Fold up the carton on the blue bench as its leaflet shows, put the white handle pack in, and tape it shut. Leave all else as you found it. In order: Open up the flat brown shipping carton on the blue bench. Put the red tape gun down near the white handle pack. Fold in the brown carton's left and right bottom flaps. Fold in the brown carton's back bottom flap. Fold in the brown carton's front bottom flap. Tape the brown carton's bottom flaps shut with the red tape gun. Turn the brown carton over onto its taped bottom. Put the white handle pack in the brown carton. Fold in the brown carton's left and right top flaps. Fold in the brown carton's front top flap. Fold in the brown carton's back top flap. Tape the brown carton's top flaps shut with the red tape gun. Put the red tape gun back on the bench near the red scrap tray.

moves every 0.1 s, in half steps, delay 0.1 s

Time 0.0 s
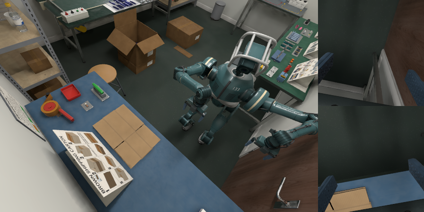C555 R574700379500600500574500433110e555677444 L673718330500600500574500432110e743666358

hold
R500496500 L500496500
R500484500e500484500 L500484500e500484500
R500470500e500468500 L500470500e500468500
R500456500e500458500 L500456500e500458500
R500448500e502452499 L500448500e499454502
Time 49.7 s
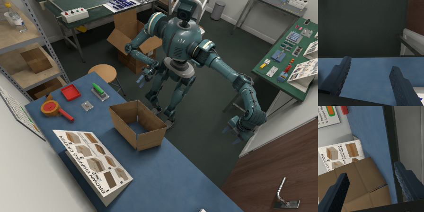C555 R485729459441536428525593526069e461713547 L612679334500600500553500415060e635647402

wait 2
L499500498498502499500
L497500495496504501500
L494500490492504500500
L492498485489506501500
L489498480487510501500
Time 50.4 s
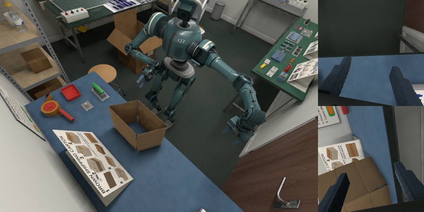C555 R485729459441536428525593526069e461713547 L611679333500600497551498414060e635647402

L488496478483512501500e507494504
L482496474479514500500e510492507
L479494471475516501500
L474492466473520501500
L471488465471524500500
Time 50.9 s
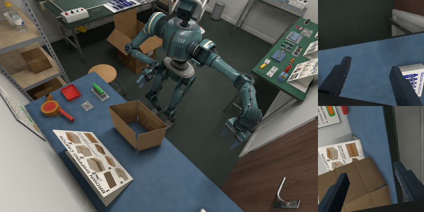C555 R485729459441536428525593526069e461712547 L607678327498598481541483410060e637646403

L464486465468526501500e509494507
L458482465466526501500
L454478466464528502500
L447478468462530504500
L443472473459530505500e517502513
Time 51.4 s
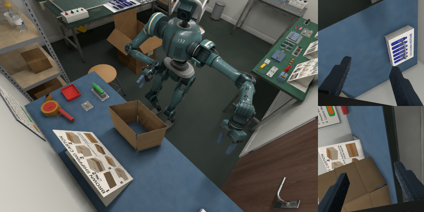C555 R485729459441536428525593526069e461713547 L596674317490588454519457412060e639647404

L437466480457530506500e519502514
L435462486455526512500e520508516
L438460493455520518500e520514516
L444450501458512532500
L459446507466500546500
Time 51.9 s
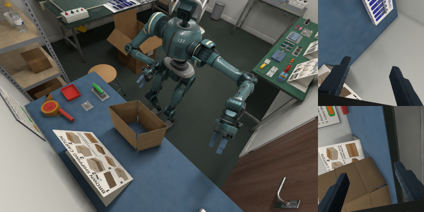C555 R485729459441536428525593526069e461713547 L580664312468562428505426433060e644648408

L483450508478490556500
L502458507489486559500
Re501500498 L513464506498484560500e521532522
L519468505501484561500
L523468507503484561500
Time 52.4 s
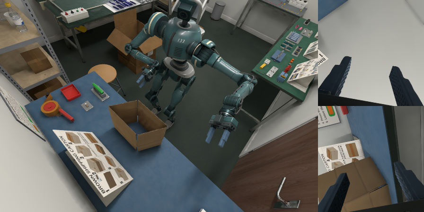C555 R485729459441536428525593526069e461713547 L576652314454528416547428450060e651656414

L529474508505486562500
L529472508505490562500
L528472510505492562500
L528470512505494564500
L525466513503500563500e510530522
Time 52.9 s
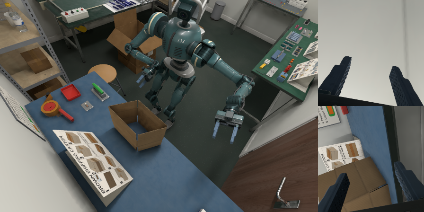C555 R485729459441536428525593526069e461713547 L583644316454505411583468455060e655665420

L523464515500506560500e509524519
L516456517492512556500e506524516
L507446521481522545500e503518511
L492448521471530523500e503502505
L475462522464532496500e498490493
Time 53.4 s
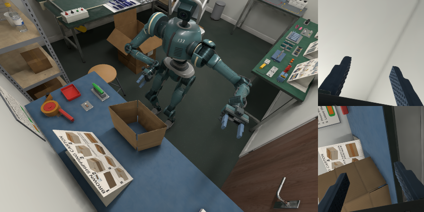C555 R485729459441536428525593526069e461713547 L588633321450477416584511447060e656671424

L459476522463534477500e496478486
L447496525464536465500
L445516526468536460500
L444534528475538456500e486468475
L446554530487540451500e483468472
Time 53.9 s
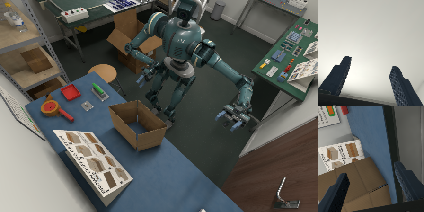C555 R485729459441536428525593526069e461712547 L577629327422468447561476425060e655665421

L453574528501540444500e482462474
L466592524514536442500e479462473
L482600518524528438500
L502600513530518438500
L519596507534508437500
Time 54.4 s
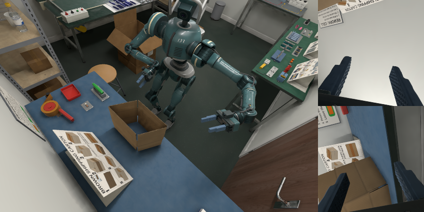C555 R485729459441536428525593526069e461713547 L567650334404515478515461409060e650656414

L535588502536498439500
L548578499536492439500
L557568497533486443500
L564556495530480444500e479470488
L570546495527476447500
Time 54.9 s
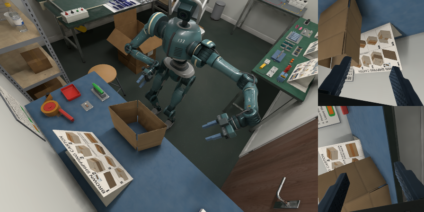C555 R485729459441536428525593526069e461713547 L577672335428568490502488401060e645649408

L572530495524472451500
L569524499522470452500
L565514500518472457500
L561508499515472463500
L556504499512474466500
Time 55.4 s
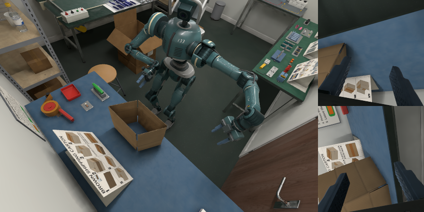C555 R485729459441536428525593526069e461713547 L596680334467594495526504404060e640643406

L549498502509476469500
L541494501508478473500
L535494502506482479500
L529496502505486483500
L520496502502488486500
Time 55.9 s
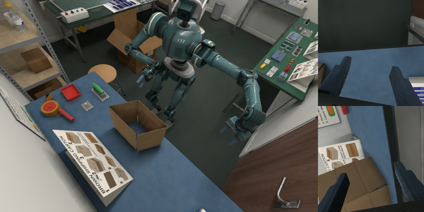C555 R485729459441536428525593526069e461713547 L609680334493600499547502412060e637639404

L512496501500492492500
hold
L502500501
hold
hold
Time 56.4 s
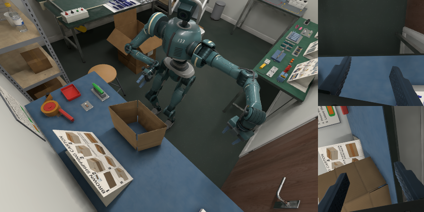C555 R485729459441536428525593526069e461713547 L612679334500600500553500415060e636638404

hold
B501500498
B503500492
B506499483
B509498474
B512497465
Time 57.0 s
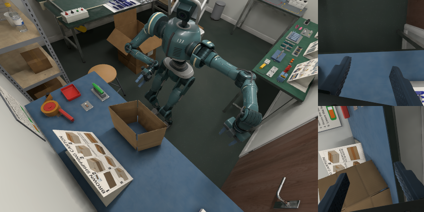C555 R482729460438535430525593525069e461713549 L604679332500600500550500413060e633638402

B515497457
B517497449
B520496442
B522495436
B524495431
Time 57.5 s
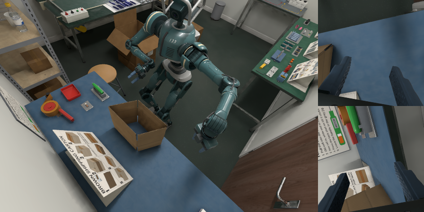C555 R465729471427535442530593520069e460713561 L562679322500600500533500406060e605638387

B525494426
B526494423
B527494419
B528494417
B528493417
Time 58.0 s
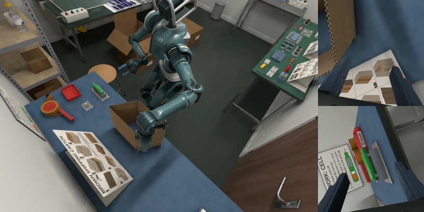C555 R444729493413536465534593511069e465713580 L495679323500600500505500400060e556638373

B528493418
L500498500500500500500 B528493419
L500500500 B527494421
B526494424
B524495428
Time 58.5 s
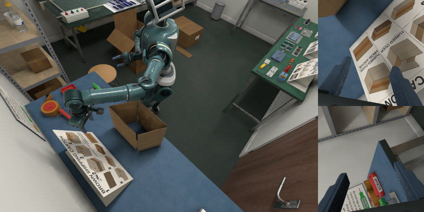C555 R429729522407536493536593500069e475713599 L426679344500600500475500403060e499638374

B523495434
B521496440
B518496446
B515497453
B513497462
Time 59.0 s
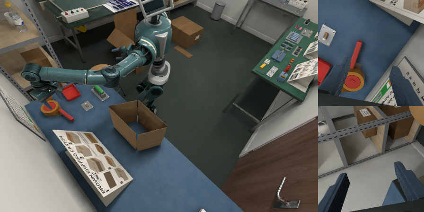C555 R424729546408536514535593492069e487713611 L381679374500600500454500411060e457638387

B511498471
B507499479
B504500488
hold
hold
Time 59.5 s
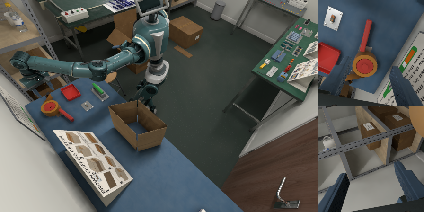C555 R424729555409536522534593489069e493713615 L366679387500600500446500416060e440638395

L497522510
L496544520500502500500
L495554524e500526494
L494554521500502500500e497530495
L497570512500502500500e500534494
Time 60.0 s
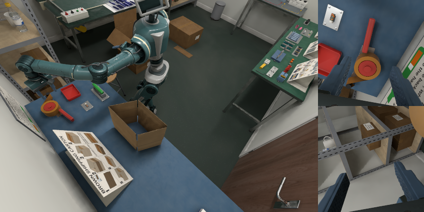C555 R424729555409536522534593489069e493713615 L366688391500600500446500416060e440641394

L499586504
L500596500
L500596500
L500594500
L498594499
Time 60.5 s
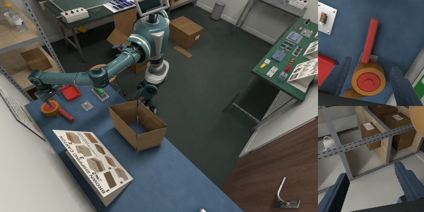C555 R424729555409536522534593489069e493713615 L365712392500600500445500417060e440648393

L498594499
L500588500
L500554500
L500518500
hold
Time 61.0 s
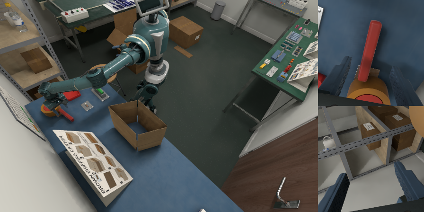C555 R423729555409536522534593489069e493713615 L365732392500600500445500417060e436652395

hold
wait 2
L499498502
hold
L498500501
hold
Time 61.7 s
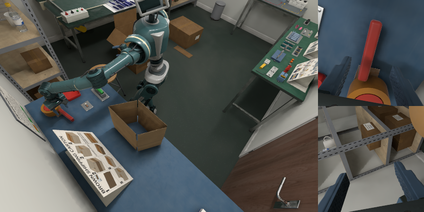C555 R424729555409536522534593489069e493713615 L365731392500600500445500417060e437652395

hold
hold
L502530501
Re499500502 L503560503e490522507
L503576503
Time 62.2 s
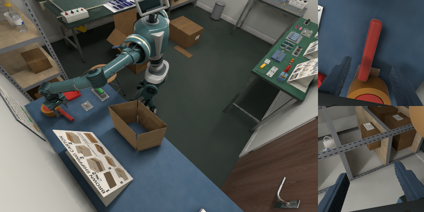C555 R424729555409536522534593489069e493713615 L365734392500600500445500417060e436653396

L503572503
L501558502
L501544502
L500536500
L500532500
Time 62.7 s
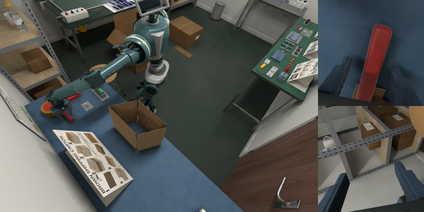C555 R423729555409536522534593489069e493713615 L366751393500600500445500417060e431659399

L498520499
L500508500
hold
L501500498500500500460
L500500500500500500460
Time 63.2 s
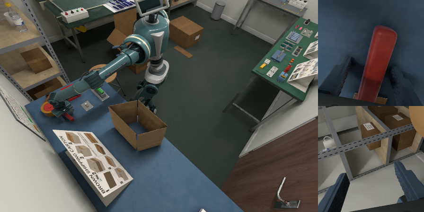C555 R424729555409536522534593489069e493713615 L366755393500600500445500417060e430661401

L500500500500500500460
L500500500500500500460
L500500500500500500460
hold
hold
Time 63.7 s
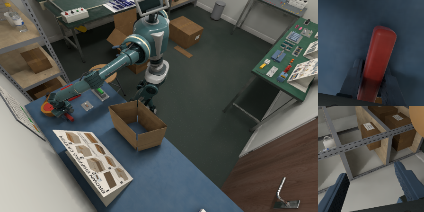C555 R424729555409536522534593489069e493713615 L366755392500600500445500416022e430661401

hold
hold
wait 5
L498456499
L496412499
L488386499
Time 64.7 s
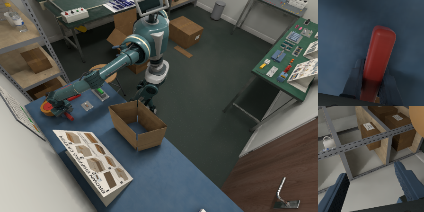C555 R423729555409536522534593489069e493713615 L366750392502600500445501417022e430660400

L487384496501502504500
L483388493501504502500
L483390493501504502500
L483390495501504502500
L481390495501504504500e497470503
